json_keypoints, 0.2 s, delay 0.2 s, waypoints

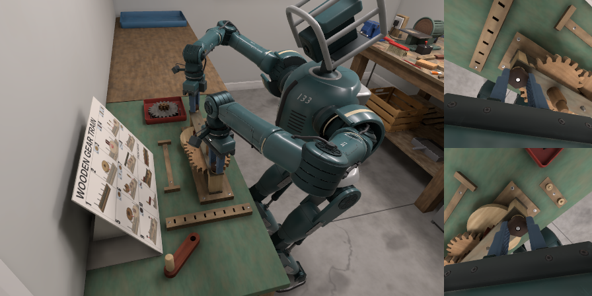R 410 -222 130, 0 1 -100, -54 -84 -1, 29. L 409 126 131, 1 0 -100, 31 -95 0, 29. Base. Camera 569 712 694, -22 -74 -63, -97 25 4
{"right": {"points": [409.8, -223.0, 250.2, 423.7, -201.4, 130.4, 396.9, -243.0, 130.0]}, "left": {"points": [407.3, 125.7, 250.6, 416.3, 102.5, 130.6, 401.1, 149.5, 130.6]}, "base": [0.0, 0.0, 0.000]}

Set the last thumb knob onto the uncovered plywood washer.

{"right": {"points": [408.6, -221.9, 247.6, 429.7, -221.1, 127.9, 391.5, -223.0, 127.3]}, "left": {"points": [407.0, 125.3, 249.3, 397.1, 109.8, 129.1, 419.6, 141.2, 129.4]}, "base": [-0.1, 0.3, 0.000]}
